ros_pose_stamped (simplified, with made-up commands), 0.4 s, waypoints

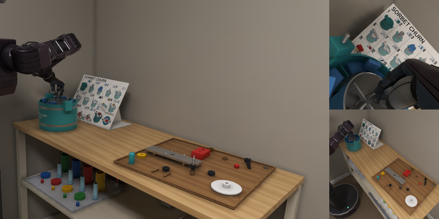R 566 33 185, 7 -4 -100, 96 -27 8, 1, tips 12 32 104, 20 43 105, 5 50 106, -9 36 47, -18 35 42. Base. Camera -976 -977 547, 95 23 -22, 26 -96 7
pose: {position: {x: 0.5662, y: 0.0328, z: 0.1853}, orientation: {x: 0.797, y: 0.602, z: 0.018, w: 0.038}}
gripper: {position: 0.0015}
thumb: {thumb_x: 0.0125, thumb_y: 0.0324, thumb_z: 0.1045}
index: {index_x: 0.0196, index_y: 0.0428, index_z: 0.1050}
middle: {middle_x: 0.0051, middle_y: 0.0503, middle_z: 0.1059}
ring: {ring_x: -0.0087, ring_y: 0.0358, ring_z: 0.0468}
little: {little_x: -0.0185, little_y: 0.0349, little_z: 0.0424}
base: {forward: 0.0000, left: 0.0000, turn_left: 0.000}

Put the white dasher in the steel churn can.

pose: {position: {x: 0.5659, y: 0.0326, z: 0.1854}, orientation: {x: 0.797, y: 0.602, z: 0.018, w: 0.038}}
gripper: {position: 0.0226}
thumb: {thumb_x: 0.0125, thumb_y: 0.0225, thumb_z: 0.1044}
index: {index_x: 0.0199, index_y: 0.0563, index_z: 0.1049}
middle: {middle_x: 0.0051, middle_y: 0.0573, middle_z: 0.1054}
ring: {ring_x: -0.0087, ring_y: 0.0338, ring_z: 0.0520}
little: {little_x: -0.0185, little_y: 0.0339, little_z: 0.0455}
base: {forward: 0.0001, left: 0.0000, turn_left: 0.000}
